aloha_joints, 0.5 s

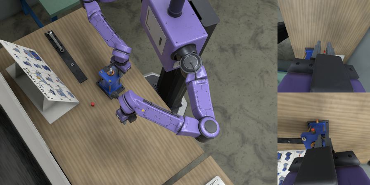R joints 82 14 89 115 -63 -110 -69, 319 46 173, 0 0 -100, -43 90 0, 12. L joints 72 80 118 125 -44 -124 -173, 402 320 261, 0 0 -100, 98 17 0, 22. Torso joints 826. Base. Camera 667 755 1688, -24 -34 -91, -91 40 9
[1.248, 1.405, 2.060, 2.185, -0.765, -2.164, -3.013, 0.23, 1.439, 0.247, 1.552, 2.014, -1.092, -1.918, -1.202, 0.13, 0.826, 0.000, 0.000, 0.000]

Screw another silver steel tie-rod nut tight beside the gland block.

[1.247, 1.406, 2.060, 2.184, -0.766, -2.162, -3.016, 0.23, 1.626, 0.231, 1.414, 2.013, -1.069, -1.694, -0.065, 0.00, 0.826, 0.000, 0.000, 0.000]
